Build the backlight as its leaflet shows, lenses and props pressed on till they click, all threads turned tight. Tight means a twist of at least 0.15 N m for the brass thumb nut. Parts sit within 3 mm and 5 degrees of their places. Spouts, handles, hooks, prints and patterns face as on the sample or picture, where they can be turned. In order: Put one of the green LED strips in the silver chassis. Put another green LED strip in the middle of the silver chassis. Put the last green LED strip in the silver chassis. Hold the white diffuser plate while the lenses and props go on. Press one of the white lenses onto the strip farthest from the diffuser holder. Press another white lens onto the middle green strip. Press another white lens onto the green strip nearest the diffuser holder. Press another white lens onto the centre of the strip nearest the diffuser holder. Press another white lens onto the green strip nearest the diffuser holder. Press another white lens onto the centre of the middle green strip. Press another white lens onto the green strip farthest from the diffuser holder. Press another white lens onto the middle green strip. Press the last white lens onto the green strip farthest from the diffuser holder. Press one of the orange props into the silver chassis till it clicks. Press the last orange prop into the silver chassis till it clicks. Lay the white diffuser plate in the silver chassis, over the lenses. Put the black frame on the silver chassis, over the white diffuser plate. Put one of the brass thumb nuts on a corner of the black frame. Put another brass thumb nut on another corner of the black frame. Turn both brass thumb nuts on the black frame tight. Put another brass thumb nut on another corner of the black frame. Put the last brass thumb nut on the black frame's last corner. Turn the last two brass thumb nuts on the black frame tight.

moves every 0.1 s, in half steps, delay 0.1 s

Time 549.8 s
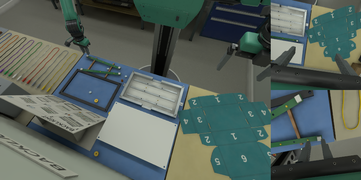C560 R405686432500600499410501544029e395568501 L584595314500600500593500463110e672554338

hold
hold
hold
hold
hold
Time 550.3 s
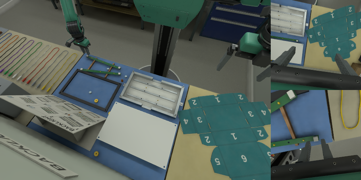C560 R404689434500600499410501544029e395568500 L584595314500600500593500463110e672554338

hold
R502498501
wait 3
R500512500
R499526497
R499532497
R498526499500502500500
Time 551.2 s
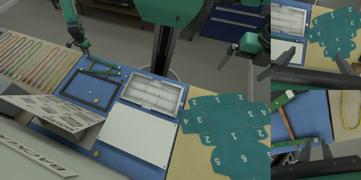C560 R404691434500600500410500544029e394570498 L584595314500600500593500463110e672554338

R502514501
hold
R501498503
R501498503500500500472
hold
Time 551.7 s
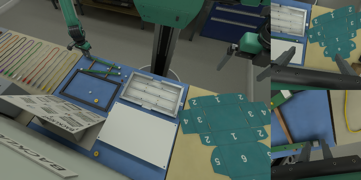C560 R404695434500600500410501544029e392571495 L584595314500600500593500463110e672554338

hold
hold
hold
hold
R500476500
R502452501
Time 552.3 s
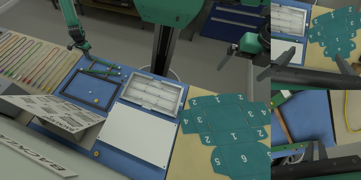C560 R404695434501600500410501544013e392571495 L584595314500600500593500463110e672554338

R509440497
R522446490
R547462471500498500500
R576480454
R600490440500498500500
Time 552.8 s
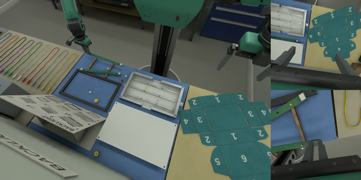C560 R411682429500600500410500544013e395568501 L584595314500600500593500463110e672554338

R612494434500498500500
R617494431
R620494430498496499500e464558366
R619494432e472556348
R617494431e486560338
